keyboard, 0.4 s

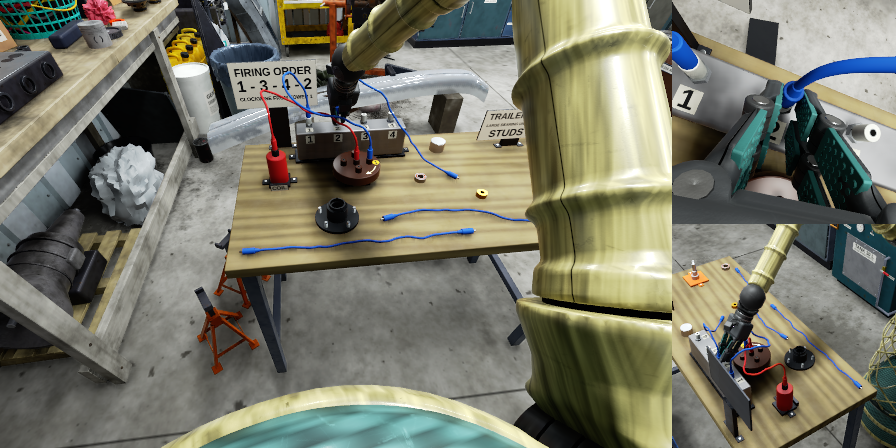R 6 460 922, -11 83 55, 98 0 21, 15. Base. Camera 618, 0 72 69, 100 0 0

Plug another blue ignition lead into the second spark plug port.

> a1 z13
